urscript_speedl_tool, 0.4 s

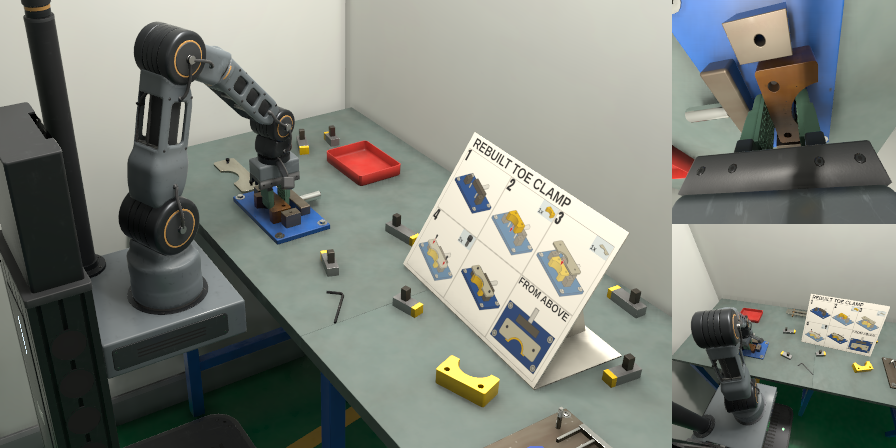R -134 945 1678, 0 100 1, -86 1 -51, 26. Base. Camera 985, 0 51 86, 100 0 0

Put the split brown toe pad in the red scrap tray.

speedl(in_tool([-0.004, -0.014, -0.108, 0.00, 0.00, 0.00]), a=5)
rq_move(255)
set_base([0.000, 0.000, 0.000])
